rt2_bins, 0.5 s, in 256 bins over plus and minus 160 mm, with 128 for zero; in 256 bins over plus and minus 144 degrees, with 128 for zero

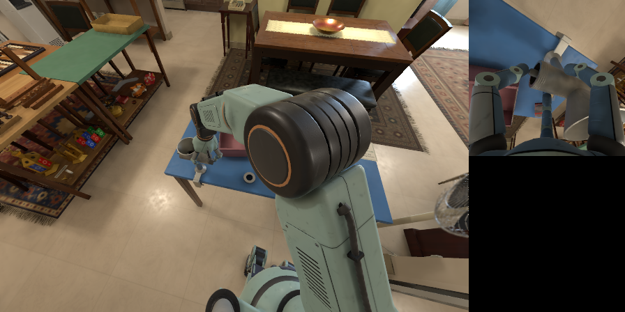R 301 498 926, -7 14 -99, -20 97 15, 64, tips 0 -41 147, 34 20 147, -34 20 146. Base. Camera 35 238 1509, 47 22 -85, 41 -91 0

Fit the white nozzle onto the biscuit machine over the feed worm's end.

0 139 79 154 130 124 124 167 128 135 126 124 125 126 133 125 127 128 128 128
